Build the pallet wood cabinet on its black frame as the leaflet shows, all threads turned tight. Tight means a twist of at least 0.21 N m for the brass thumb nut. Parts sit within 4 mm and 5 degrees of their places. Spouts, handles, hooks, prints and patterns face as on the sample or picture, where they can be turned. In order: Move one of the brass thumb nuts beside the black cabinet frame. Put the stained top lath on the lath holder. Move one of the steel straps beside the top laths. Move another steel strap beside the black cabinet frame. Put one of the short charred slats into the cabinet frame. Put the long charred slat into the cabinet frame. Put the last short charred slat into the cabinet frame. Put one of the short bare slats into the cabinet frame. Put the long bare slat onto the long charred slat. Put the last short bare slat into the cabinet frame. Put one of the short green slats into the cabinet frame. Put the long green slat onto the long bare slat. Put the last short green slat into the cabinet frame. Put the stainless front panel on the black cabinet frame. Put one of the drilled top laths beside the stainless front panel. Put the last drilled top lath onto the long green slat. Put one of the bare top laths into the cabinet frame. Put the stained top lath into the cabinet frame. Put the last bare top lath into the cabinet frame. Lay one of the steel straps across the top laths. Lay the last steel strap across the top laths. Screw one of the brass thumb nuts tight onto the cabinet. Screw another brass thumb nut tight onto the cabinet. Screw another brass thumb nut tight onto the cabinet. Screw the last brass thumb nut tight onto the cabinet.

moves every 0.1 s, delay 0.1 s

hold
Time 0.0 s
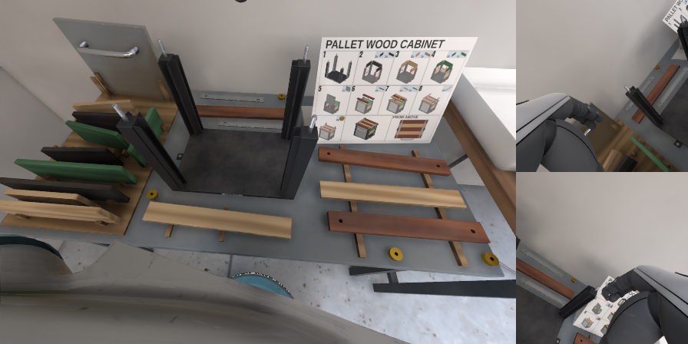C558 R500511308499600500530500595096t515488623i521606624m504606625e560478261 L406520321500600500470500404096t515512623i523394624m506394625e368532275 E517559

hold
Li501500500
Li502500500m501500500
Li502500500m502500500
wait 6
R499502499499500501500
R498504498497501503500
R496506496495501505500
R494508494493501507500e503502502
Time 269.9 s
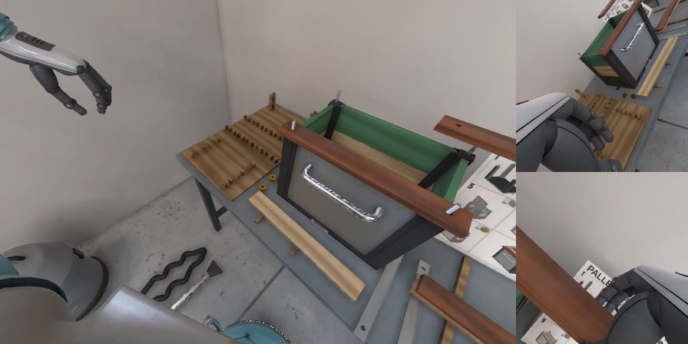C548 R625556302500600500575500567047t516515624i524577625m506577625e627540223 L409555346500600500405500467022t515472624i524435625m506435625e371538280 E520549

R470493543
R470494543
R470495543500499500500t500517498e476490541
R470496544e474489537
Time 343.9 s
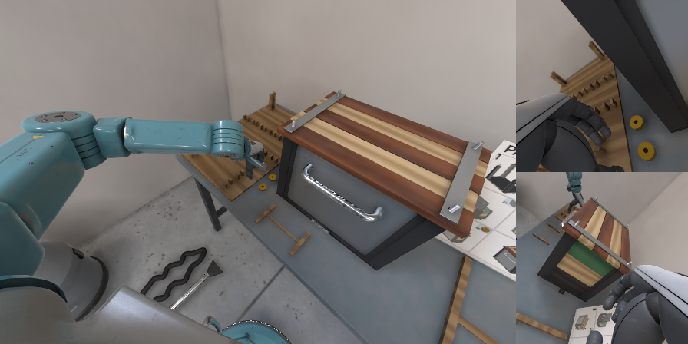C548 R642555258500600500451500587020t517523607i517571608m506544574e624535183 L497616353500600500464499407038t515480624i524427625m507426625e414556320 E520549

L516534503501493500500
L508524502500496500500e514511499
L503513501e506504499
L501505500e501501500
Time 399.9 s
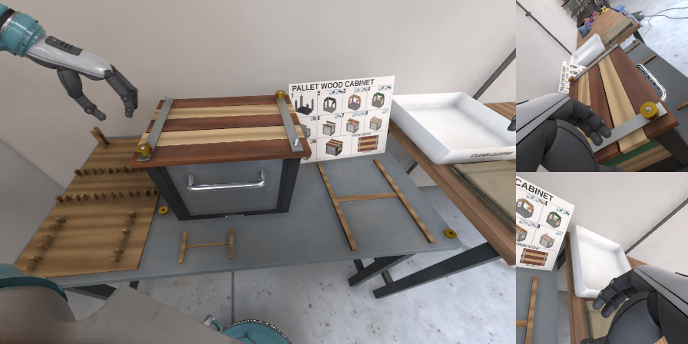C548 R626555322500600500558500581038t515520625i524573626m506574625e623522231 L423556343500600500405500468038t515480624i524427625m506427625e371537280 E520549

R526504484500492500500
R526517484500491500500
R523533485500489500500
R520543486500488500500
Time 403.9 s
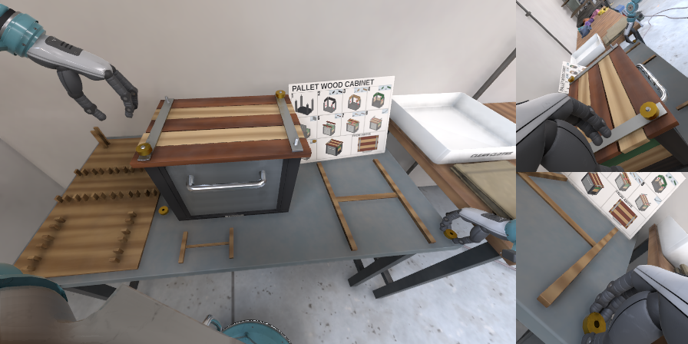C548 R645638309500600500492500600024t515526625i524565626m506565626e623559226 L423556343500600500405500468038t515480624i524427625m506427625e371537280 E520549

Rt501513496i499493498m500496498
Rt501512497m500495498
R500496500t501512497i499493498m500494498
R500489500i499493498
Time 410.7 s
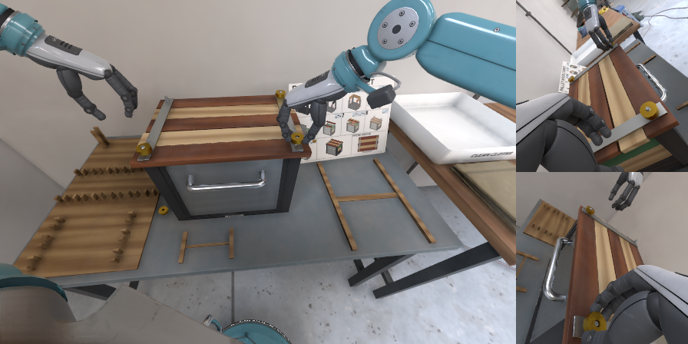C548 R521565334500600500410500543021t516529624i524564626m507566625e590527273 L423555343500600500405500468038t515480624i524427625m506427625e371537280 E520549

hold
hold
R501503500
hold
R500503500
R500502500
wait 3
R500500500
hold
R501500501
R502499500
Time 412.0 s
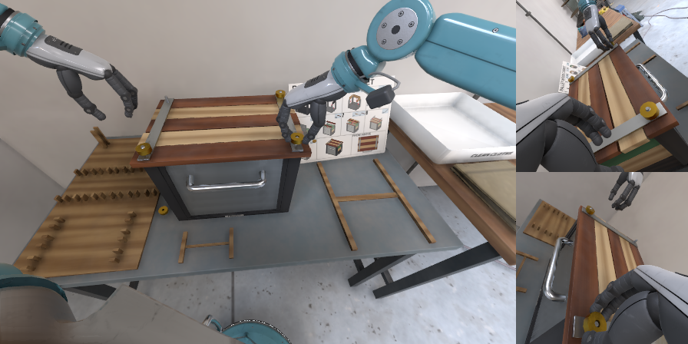C548 R521565334500600500410500543021t516528624i524564626m507565625e590527273 L423555343500600500405500468038t515480624i524427625m506427625e371537280 E520549

R502500500
R500501501
R500502501
R500503501
hold
R500504500
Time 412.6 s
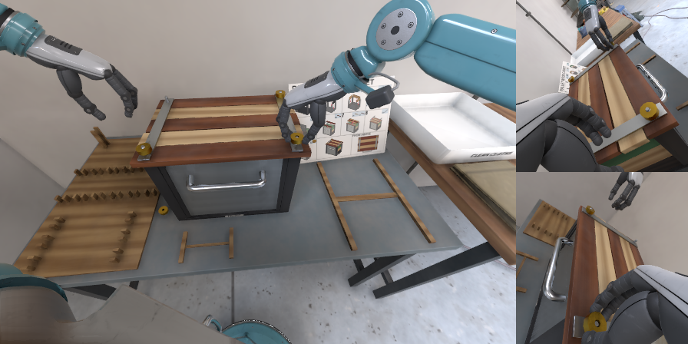C548 R521566334500600500410500543021t516528624i524563626m507565625e590527273 L423555343500600500405500468038t515480624i524427625m506427625e371537280 E520549

R500503500
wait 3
R501502500
R501501499
R501500500t499513497
R500501500
R500502500
hold
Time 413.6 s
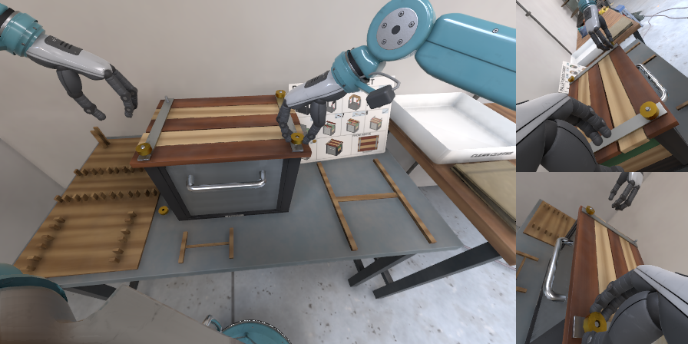C548 R521565334500600500410500543021t515528624i524563626m507565625e590527273 L423555343500600500405500468038t515480624i524427625m506427625e371537280 E520549

R500503500
R501502500
R500501499
hold
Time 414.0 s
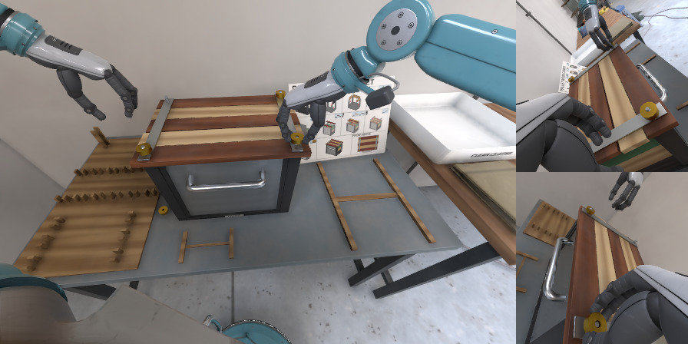C548 R521566334500600500410500543021t514528624i524563626m507565625e590527273 L423555343500600500405500468038t515480624i524427625m506427625e371537280 E520549

R501500500
R500499501
R499500500
R500499501
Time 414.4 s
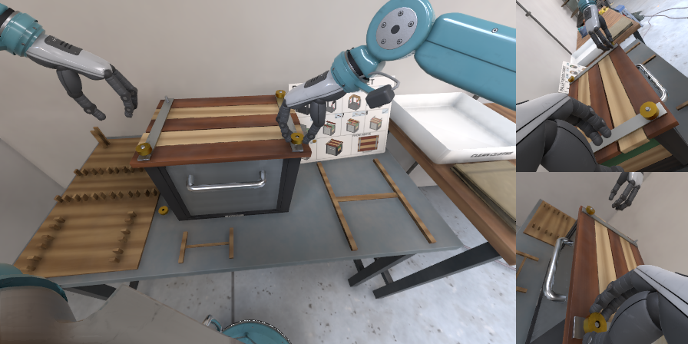C548 R521565334500600500410500543021t514528624i524563626m507565625e590527273 L423555343500600500405500468038t515480624i524427625m506427625e371537280 E520549

R500498502t502513497i499493498
R500500502
R500501501
R500502500
R500503500
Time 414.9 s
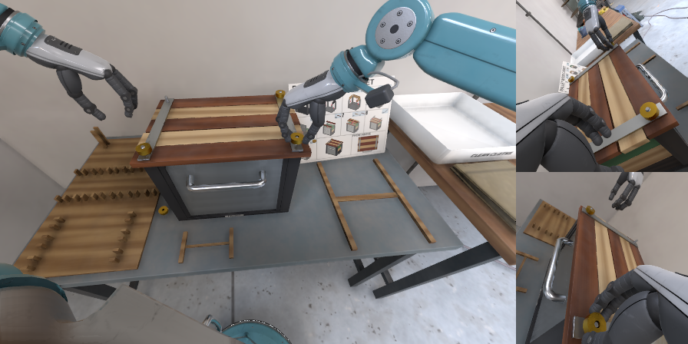C548 R520565334500600500410500543021t515528625i524563626m507565625e589527273 L423555343500600500405500468038t515480624i524427625m506427625e371537280 E520549

hold
R500504500
hold
R501502502
R501501501
R501502500
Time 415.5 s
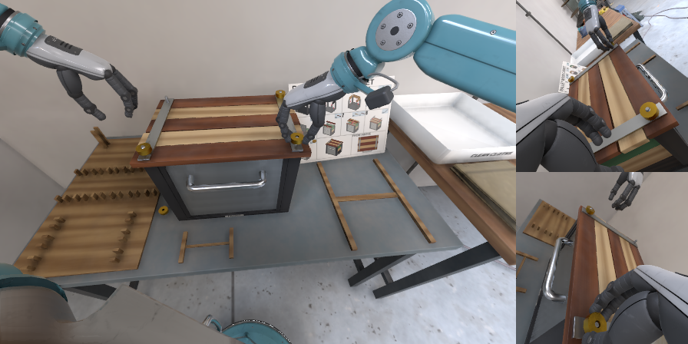C548 R520566334500600500410500543021t515528625i524563626m507565625e589528273 L423555343500600500405500468038t515480624i524427625m506427625e371537280 E520549

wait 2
R501503500
hold
R502502501
R504501501
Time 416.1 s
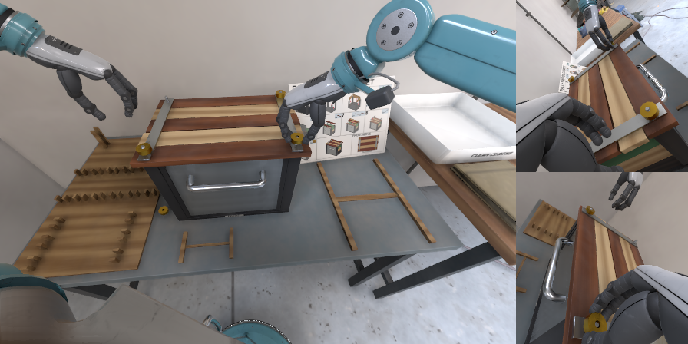C548 R521566334500600500410500543021t515528625i524563626m507565625e590528273 L423555343500600500405500468038t515480624i524427625m506427625e371537280 E520549

hold
R504500501
R502500500
R501502500
hold
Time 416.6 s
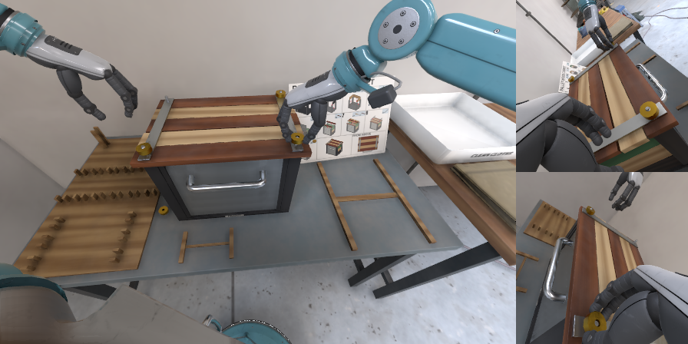C548 R521565334500600500410500543021t515529624i525564626m507566626e590528273 L423555343500600500405500468038t515480624i524427625m506427625e371537280 E520549

R501503500
hold
R502504501
R503503500
R502501499
R501502499
hold
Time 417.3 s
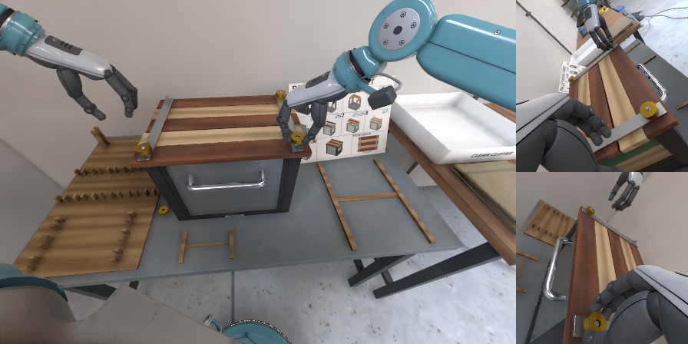C548 R521565334500600500410500543021t515529624i525564626m507566625e590528273 L423555343500600500405500468038t515480624i524427625m506427625e371537280 E520549

R500503500
hold
R501504500
R501503499
R501502498
R502502498
R501500498
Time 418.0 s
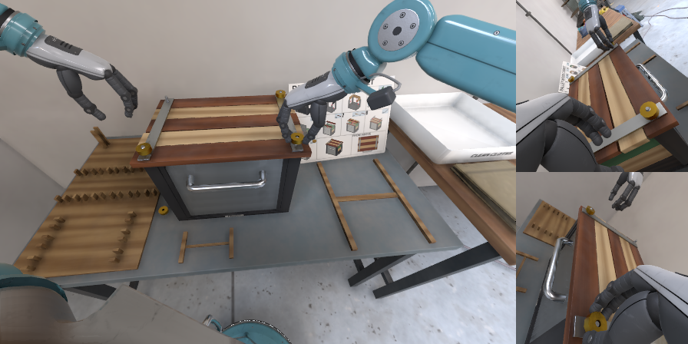C548 R521565334500600500410500543021t515529624i525564626m507566625e590528272 L423555343500600500405500468038t515480624i524427625m506427625e371537280 E520549

R500500498
R499501499t503512497i498491497m499492497
R499502499
R500503499
R500503499
hold
R500502498
R499501498
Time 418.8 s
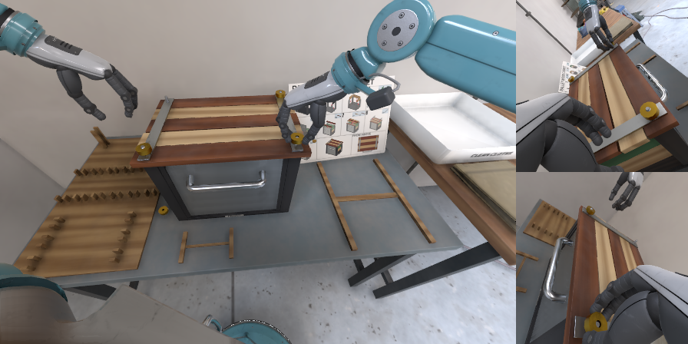C548 R521566334500600500410500543021t515529624i524563626m506566625e590528273 L423555343500600500405500468038t515480624i524427625m506427625e371537280 E520549

R499501499
R499502500
hold
R499503499
hold
R499502500
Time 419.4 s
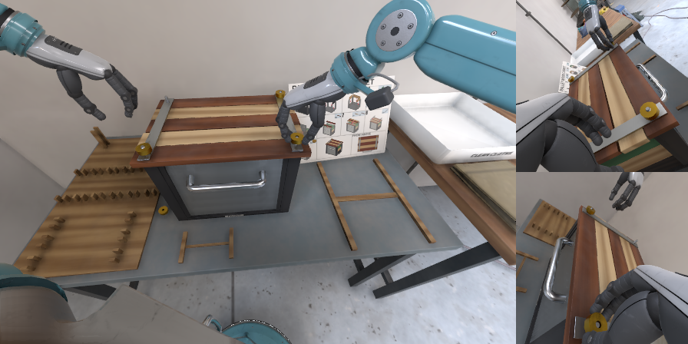C548 R520566334500600500410500543021t515528625i524563625m506565625e590528273 L423555343500600500405500468038t515480624i524427625m506427625e371537280 E520549

R498501499
R499502499
hold
Ri499494498m500495498
R500503500
R499503500
R498501500
R499501500
R500501500
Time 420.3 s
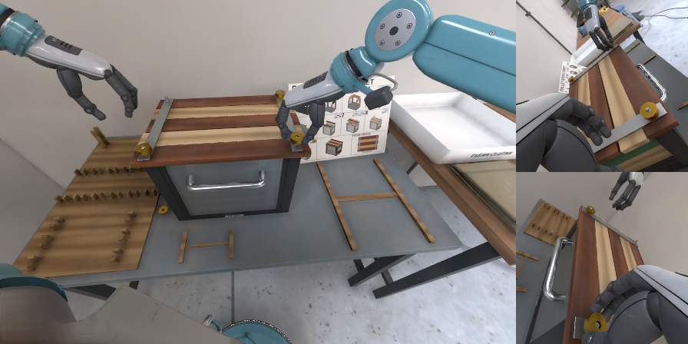C548 R520566334500600500410500543021t515528625i524562625m506565625e589528273 L423555343500600500405500468038t515480624i524427625m506427625e371537280 E520549

R500502500
hold
R500503500
R499503501
R499501502
R500501501
Rt501514496m500495499
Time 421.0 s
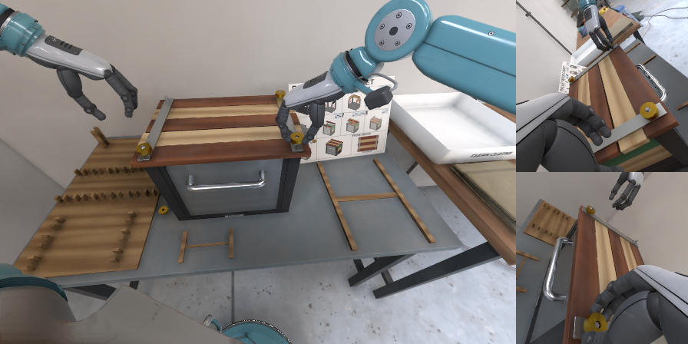C548 R520566334500600500410500543021t516528625i524562625m506565624e589528273 L423555343500600500405500468038t515480624i524427625m506427625e371537280 E520549

R500502501
R500503500
hold
R501502502
R500501502
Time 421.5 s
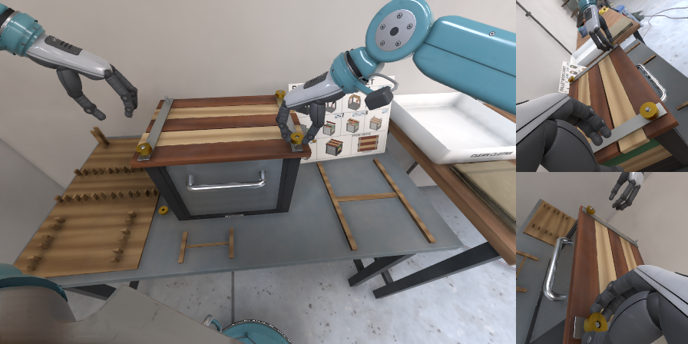C548 R520566334500600500410500543021t515528624i524562625m506565625e589528273 L423555343500600500405500468038t515480624i524427625m506427625e371537280 E520549

hold
R500502501
R500502500
R500503500
hold
R501502502
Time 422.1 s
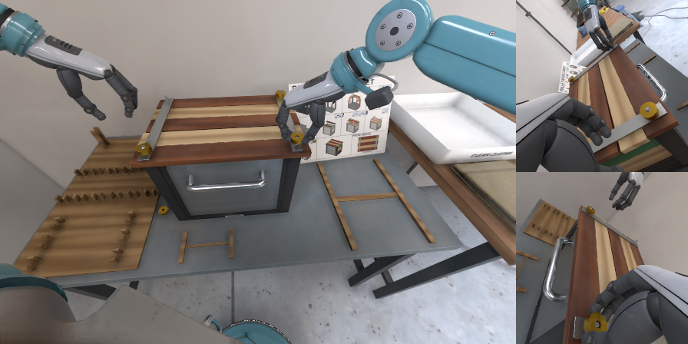C548 R520566334500600500410500543021t515528624i524563625m506565625e589528273 L423555343500600500405500468038t515480624i524427625m506427625e371537280 E520549

R501501502
R501501501t500514496
R501502500
hold
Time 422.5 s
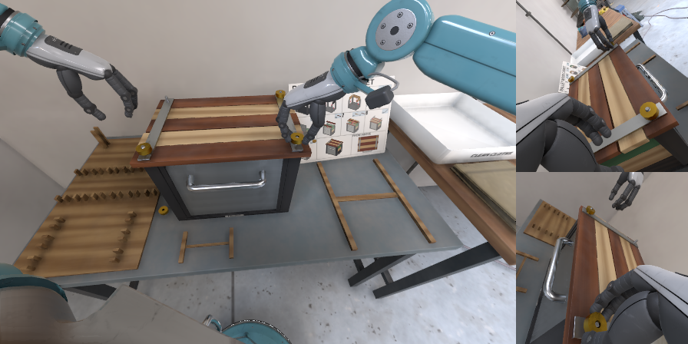C548 R521566334500600500410500543021t515528624i524563625m506565625e589528273 L423555343500600500405500468038t515480624i524427625m506427625e371537280 E520549

R501503501
hold
R502502502
R502501501
hold
R501502500
R501503500
hold
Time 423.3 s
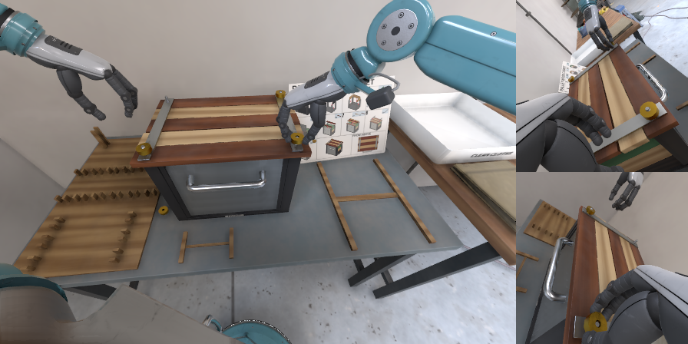C548 R521566334500600500410500543021t515528624i524563625m506565625e590528273 L423555343500600500405500468038t515480624i524427625m506427625e371537280 E520549

R502503501
R503501501
R504501502
R505501502
R503500501t499512497
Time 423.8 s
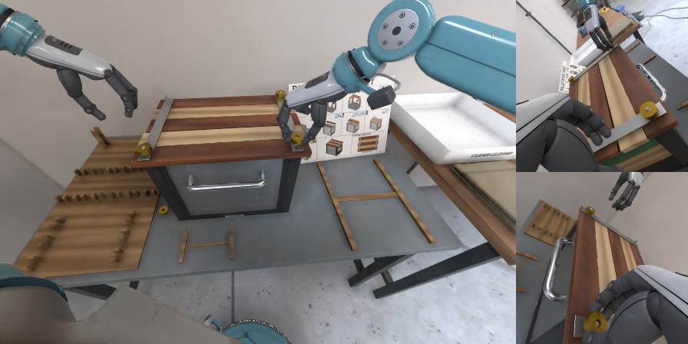C548 R521566334500600500410500543021t516529624i524564625m506566625e590529273 L423555343500600500405500468038t515480624i524427625m506427625e371537280 E520549

R502501500
R501501500
R501502500
hold
R502503500
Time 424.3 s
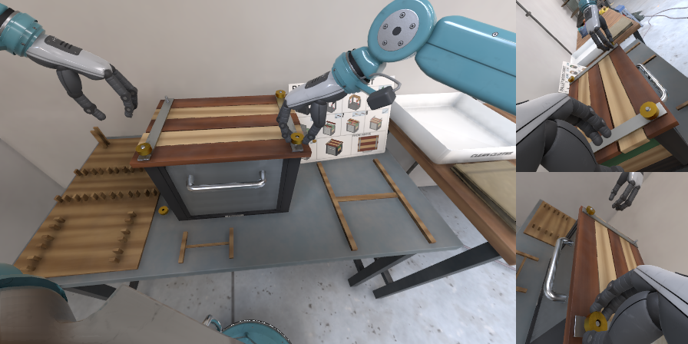C548 R521566334500600500410500543021t515529624i524564625m506566625e590529273 L423555343500600500405500468038t515480624i524427625m506427625e371537280 E520549

R502503501
R503501501
R503501499
R502501499
R501502499
hold
R501503500
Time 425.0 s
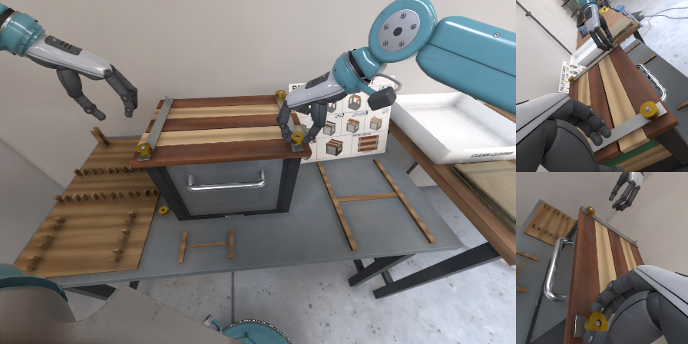C548 R521566334500600500410500543021t514529624i524564625m506566625e590529273 L423555343500600500405500468038t515480624i524427625m506427625e371537280 E520549

hold
R502502499
R501501499
Rm500492497
R501502500
R500503500
hold
R501502499
hold
R501501499
R500502500
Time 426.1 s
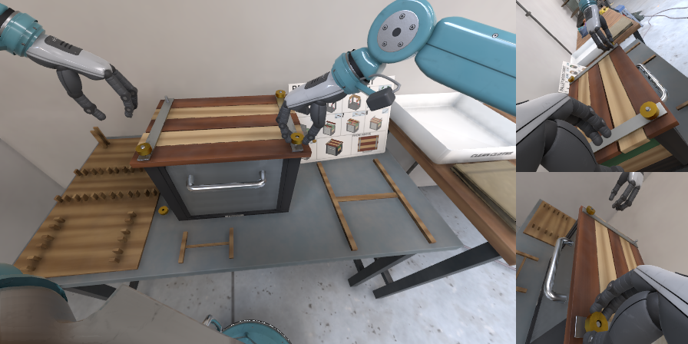C548 R521566334500600500410500543021t514529624i524563625m506566625e590529273 L423555343500600500405500468038t515480624i524427625m506427625e371537280 E520549

R500502500
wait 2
R501502499
R500501498
R500500498t502512497
R500499498
R500499499
R500500500
hold
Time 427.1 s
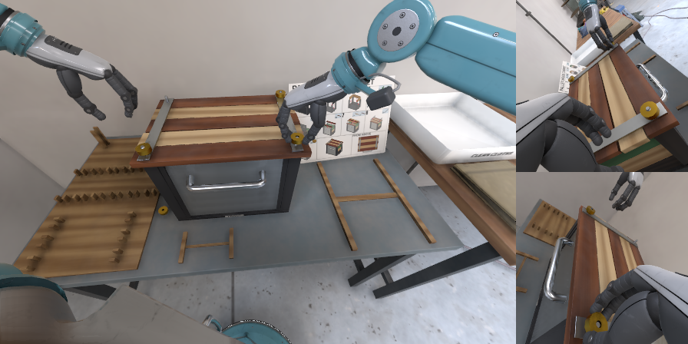C548 R521566333500600500410500544021t514529624i524563625m506566625e590529273 L423555343500600500405500468038t515480624i524427625m506427625e371537280 E520549

hold
Rm500493498
R499500499t501506499i499497499m500497499
R498500500t500499500i500501500m500501500
R497500500
R497500501t500499500i500502500m500502500
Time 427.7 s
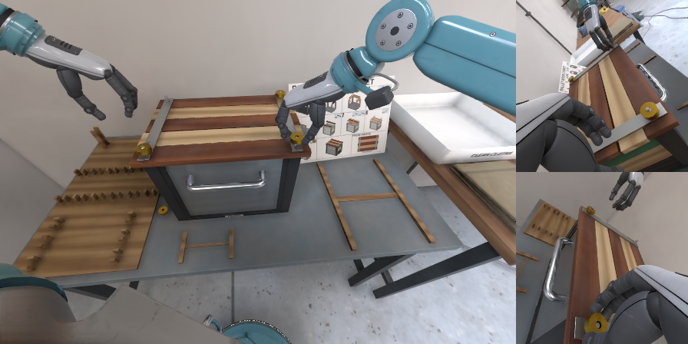C548 R520566334500600500410500543023t514527625i524564625m506566625e589529273 L423555343500600500405500468038t515480624i524427625m506427625e371537280 E520549

R495502503t500499500i500503500m500503500
R493503504t501499499i500504500m500504500
R488503499t501495499i500509500m500507500
R483502495m500505500
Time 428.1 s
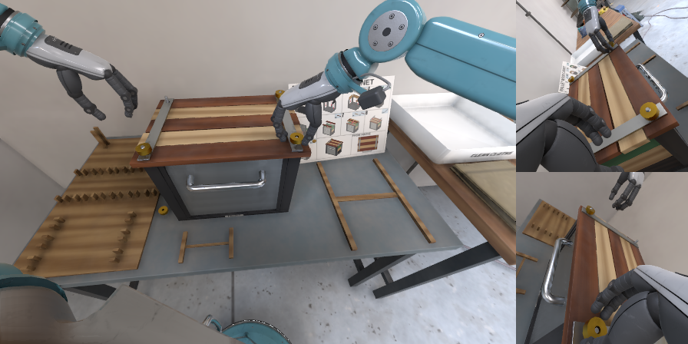C548 R518566335500600500410500543035t514519625i524568625m506570625e588529274 L423555343500600500405500468038t515480624i524427625m506427625e371537280 E520549

R479500499
R478499506t501505499
R484499515t500508499
R494500520t497509499
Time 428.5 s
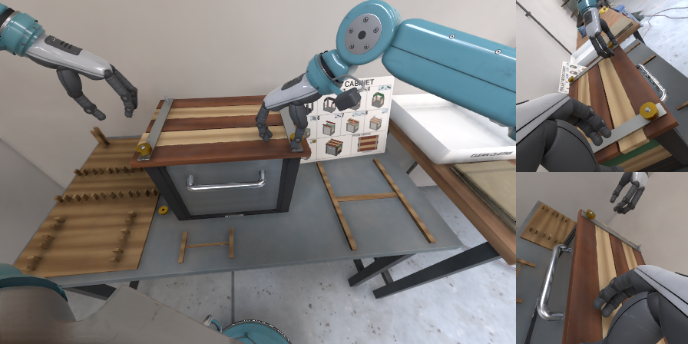C548 R510566335500600500410501543045t518514624i524574625m506574625e583529276 L423555343500600500405500468038t515480624i524427625m506427625e371537280 E520549

R506501519t495507500
R516501514t494503500
R522501504t494499500
R523501495t495494501e520499492
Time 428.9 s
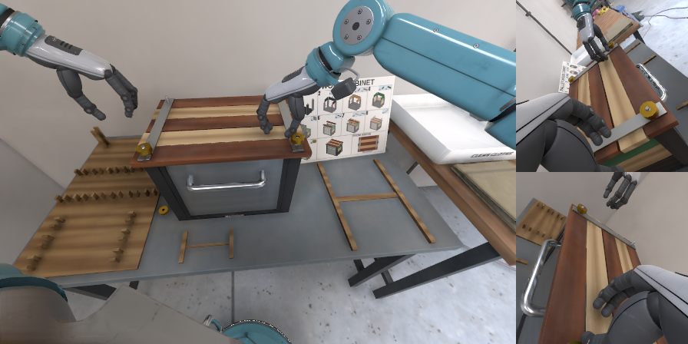C548 R513566341500600500410500543031t516528623i524574625m506574625e578530278 L423555343500600500405500468038t515480624i524427625m506427625e371537280 E520549

R517502486t498490502
R508502480t502487502
R495501480t506489502
R485500486t509494501
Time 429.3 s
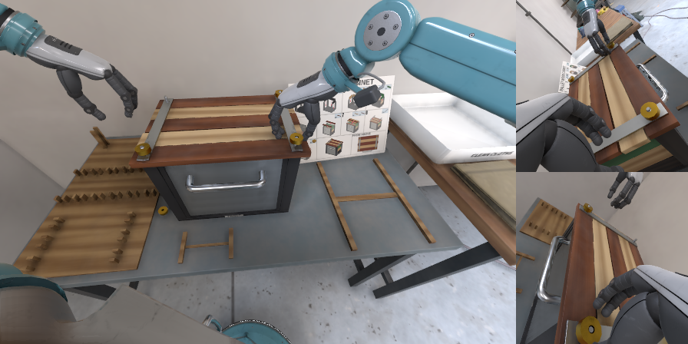C548 R518567336500600500410500543042t508518624i524574625m506574625e586529275 L423555343500600500405500468038t515480624i524427625m506427625e370537280 E520549

R479500496t509500501
R478500506t507505500
R484500514t504508500
R493500519t499510500
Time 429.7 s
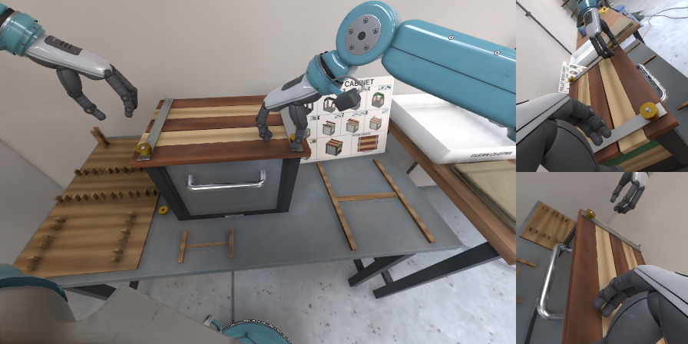C548 R510567335500600500410501543048t520511625i524574625m506574625e583529276 L423555343500600500405500468038t515480624i524427625m506427625e371537280 E520549

R506500519t496509499
R516500515t494506499
R522501505t492501500e511500496
R524502495t492495501e520499492
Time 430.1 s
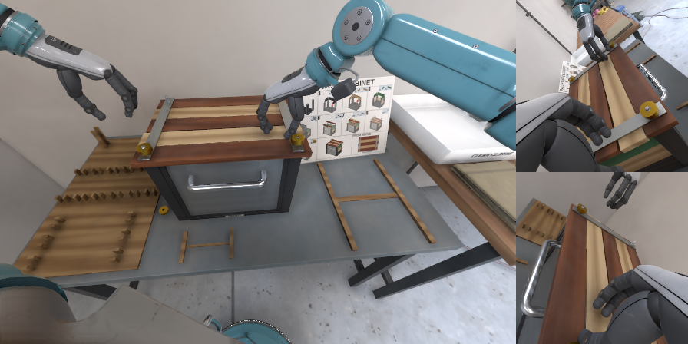C548 R512566341500600500410500543031t520528623i524574625m506574625e579530278 L423555343500600500405500468038t515480624i524427625m506427625e371537280 E520549

R519502486t494489502
R510502479t499483502
R496502479t505484502
R484501485t509491501
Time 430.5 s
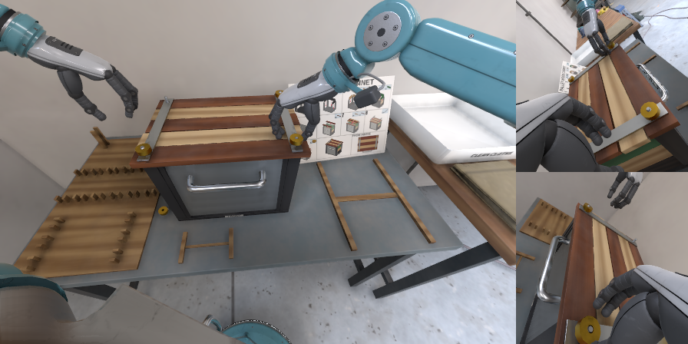C548 R518567336500600500410500543041t507519624i524574625m506574625e586530275 L423556343500600500405500468038t515480624i524427625m506427625e370537280 E520549

R479500496t509497501
R479500506t507503500
R485500515t504507500
R493500520t500510500
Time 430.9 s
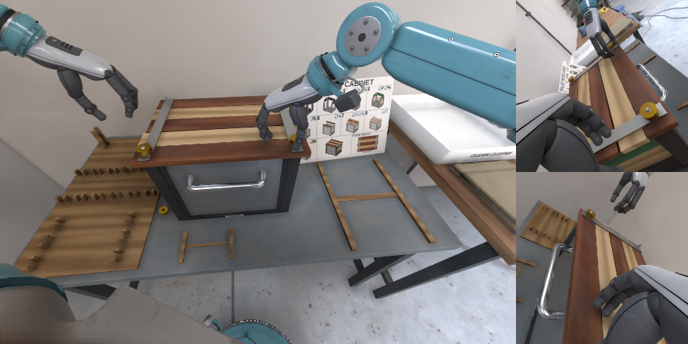C548 R510567335500600499410501543051t520509625i524574625m506574625e583529276 L423556343500600500405500468038t515480624i524427625m506427625e371537280 E520549

R505500519t496511500
R516501515t494507500
R523502505t492502500
R524502495t490496500e520500493
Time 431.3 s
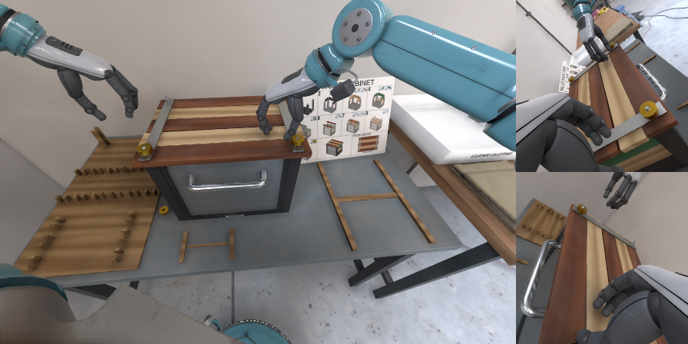C548 R512567341500600500410500544031t522528623i524574625m506574625e579530278 L423556343500600500405500468038t515480624i524427625m506427625e371537280 E520549

R519502486t491488501e523499491
R511502480t496481503e520498491
R498502480t502478504e511497494
R486501483t507483503
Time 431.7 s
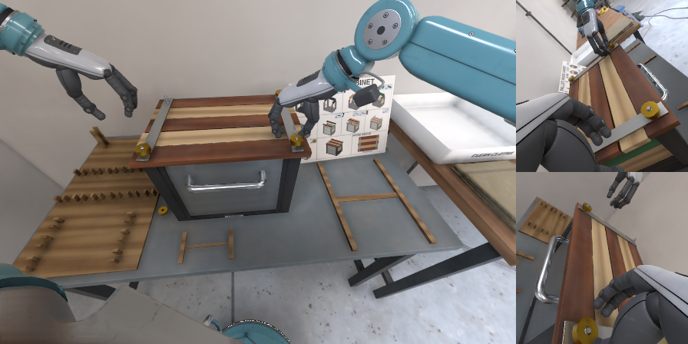C548 R518567336500600500410500544037t504522623i524574625m506574625e586529275 L423555343500600500405500468038t515480624i524427625m506427625e370537280 E520549

R479501494t511493501
R478501506t510500500
R484500514t508507500
R493500519t503513500
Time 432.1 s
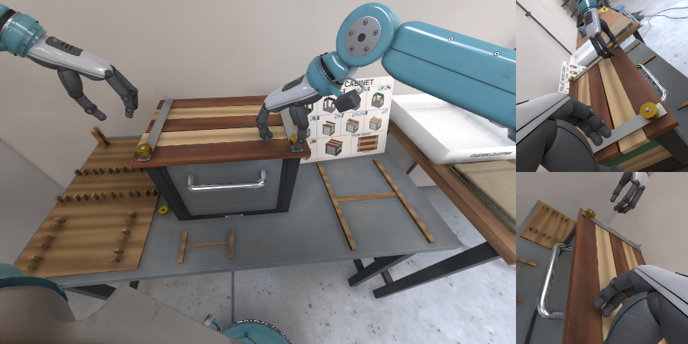C548 R510567335500600499410501543055t519504624i524574625m506574625e583529276 L423556343500600500405500468038t515480624i524427625m506427625e371537280 E520549

R505500519t497514500
R516501516t495512500
R523502507t493505500
R525502496t491498501
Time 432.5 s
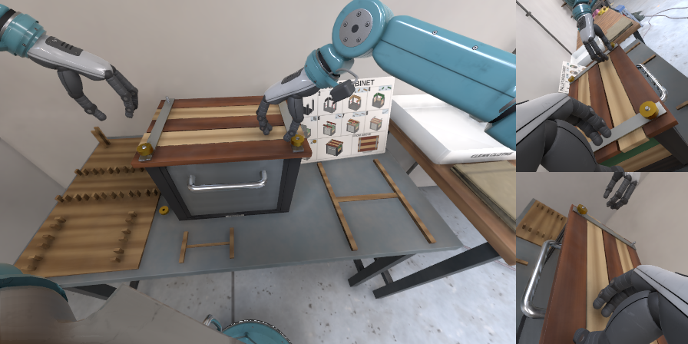C548 R512567341500600500410500544031t525528623i524574625m506574625e579530278 L423556343500600500405500468038t515480624i524427625m506427625e371537280 E520549

R520503487t488489502
R512503481t489480503e521498491
R502503481t492471505e513497494
R494502484t498463506e503496498
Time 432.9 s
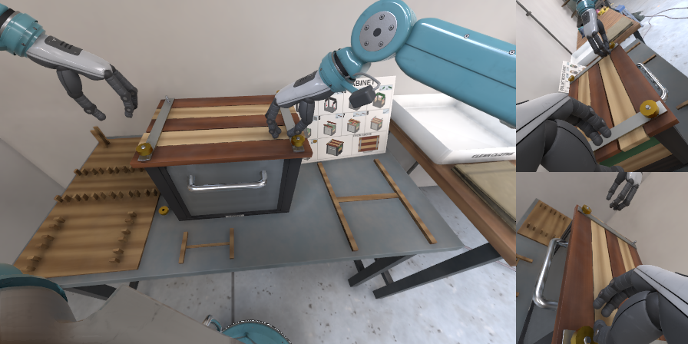C548 R516566336500600501410499543014t509545617i524574625m506574625e586529275 L423556343500600500405500468038t515480624i524427625m506427625e371536280 E520549

R488502492t502458507
R488504503t502458504
R493507514t505462502
R500508519t505468499
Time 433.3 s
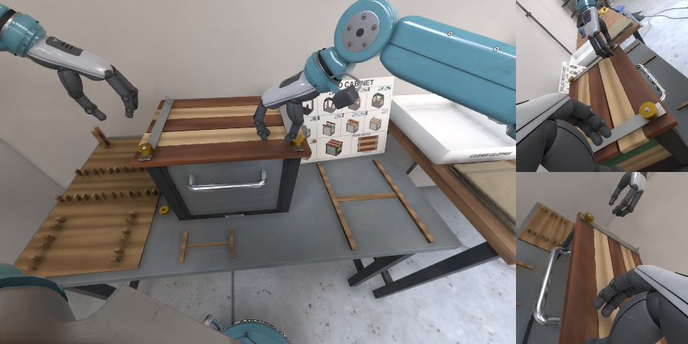C548 R509565336500600501410500543039t512520624i524574625m506574625e583528277 L423556343500600500405500468038t515480624i524427625m506427625e371537281 E520549

R511508518t502475499
R522509514t497481498
R529509507t492484499
R532509498t488482499
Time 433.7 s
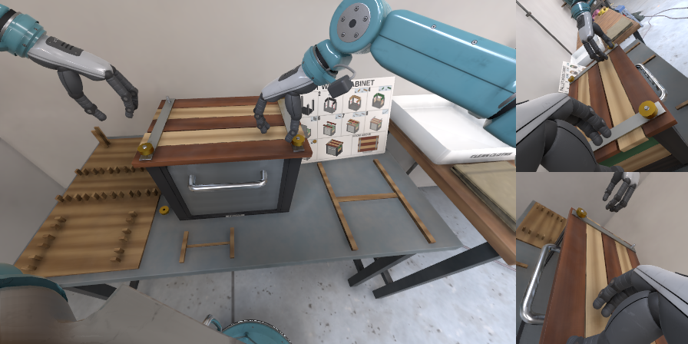C548 R511565341500600499410500544043t530516624i524574625m506574625e578529279 L423556343500600500405500468038t515480624i524427625m506427625e372537281 E520549

R529509490t485477500
R522509485t481471500
R506508488t477478499e514500494
R486502489t490507500
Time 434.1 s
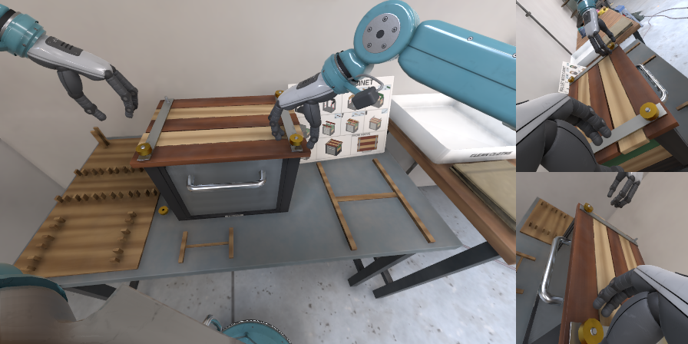C548 R518567335500600500410500544059t517500624i524574625m506574625e586530275 L422555343500600500405500468038t515480624i524427625m506427625e370537280 E520549

R478499496t500518501
R479499505t503519501
R486500515t503514500
R494500521t499513499
